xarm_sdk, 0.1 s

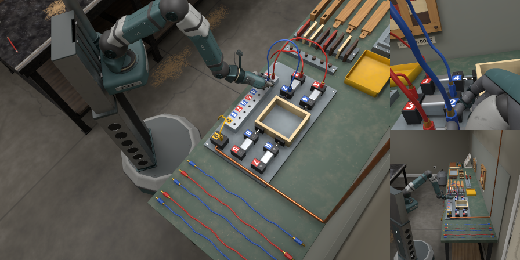R 654 -188 907, 73 30 -62, 40 -91 4, 3, tips 18 33 107, 18 58 108, 6 46 63. Base. Camera 326 -1014 2100, -3 50 -87, 96 -22 -16
arm.set_servo_cartesian([653.8, -187.6, 906.6, 176.7, -51.6, 26.3])
arm.set_gripper_position(31)
arm.move_thumb(17.7, 33.3, 106.6)
arm.move_index(18.3, 57.8, 108.4)
arm.move_middle(6.2, 45.7, 62.6)
base.move(0.0, 0.0, 0.0)

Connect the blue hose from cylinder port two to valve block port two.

arm.set_servo_cartesian([653.8, -187.6, 901.8, 176.9, -51.7, 26.0])
arm.set_gripper_position(0)
arm.move_thumb(18.5, 43.4, 101.6)
arm.move_index(20.4, 46.6, 100.8)
arm.move_middle(6.2, 45.0, 62.0)
